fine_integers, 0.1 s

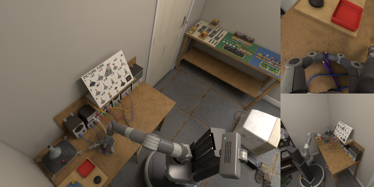R 703 32 8, 23 57 -79, 97 -23 12, 7, tips 0 -19 157, 30 124 158, 0 12 159, -30 122 160. Camera 449 423 1460, 0 -59 -81, -99 -10 7
70288,3181,823,-20940,-17194,-8175,740,0,-1853,15707,3034,12385,15756,0,1217,15933,-3034,12152,15987

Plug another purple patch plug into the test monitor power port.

70306,3172,544,-20918,-17211,-8179,0,0,-1259,15486,3034,11604,16381,0,99,15395,-3034,11395,16594
